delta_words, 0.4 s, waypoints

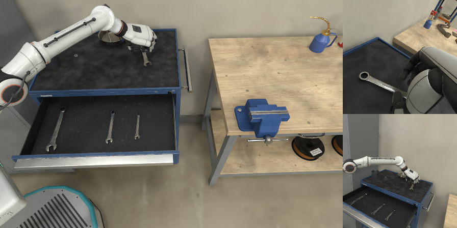R -140 697 908, -1 97 26, 97 -6 25, 17, tips 23 37 154, 25 90 155, 9 62 104, -14 57 92, -30 56 83. Camera 839, 0 81 59, 100 0 0

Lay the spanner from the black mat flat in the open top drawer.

R down 38 away 10 tipaway 0 close 2t501503500i500502501m500500502r500500502l501500501
